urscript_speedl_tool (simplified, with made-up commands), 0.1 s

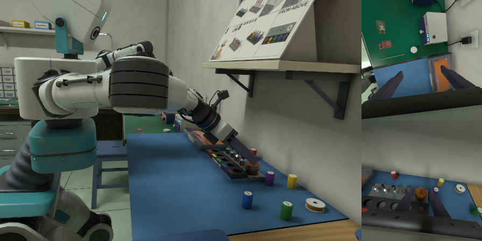R 221 258 694, 74 64 18, 23 1 -97, 51. L -75 157 1154, 36 93 8, 90 -37 21, 128. Base. Camera 326, 1 21 98, 100 -4 0

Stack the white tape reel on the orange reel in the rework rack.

right: speedl(in_tool([0.014, 0.000, -0.071, 0.00, 0.00, 0.00]), a=5)
right: rq_move(153)
left: speedl(in_tool([0.000, 0.000, 0.000, 0.00, 0.00, 0.00]), a=5)
left: rq_move(0)
set_base([0.000, 0.000, 0.00])
